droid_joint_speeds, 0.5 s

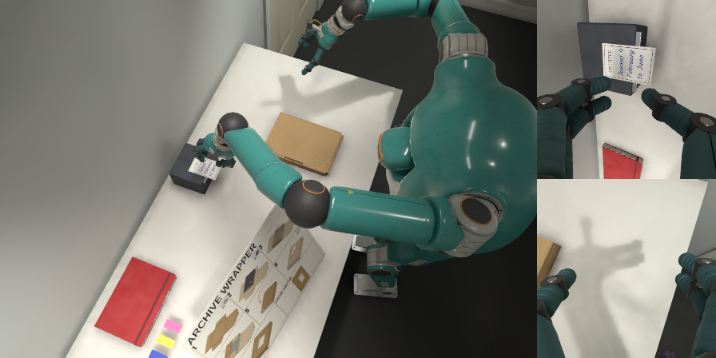R joints 3 70 11 125 62 -71 112, 433 -401 137, 55 9 -83, 17 -99 0, 105, tips 0 -62 145, 12 60 147, -12 60 147. L joints 113 34 -104 69 -83 54 -133, 645 43 165, 37 -8 -93, -91 19 -38, 31, tips 0 24 145, 12 -24 146, -12 -23 146. Torso joints 467. Base. Camera 367 592 1239, 9 -43 -90, -99 -17 -2

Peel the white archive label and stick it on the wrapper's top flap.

[0.00, 0.00, 0.01, 0.01, 0.00, 0.00, 0.00, 0.16, 0.000, 0.000, 0.000, 0.000, 0.000, 0.000, 0.000, 0.000, 0.000, -0.04, -0.07, -0.11, 0.02, -0.05, -0.13, 0.13, 0.77, 0.000, -0.010, -0.002, 0.000, 0.009, -0.002, 0.000, 0.009, -0.002, -0.001, 0.000, 0.000, 0.000]
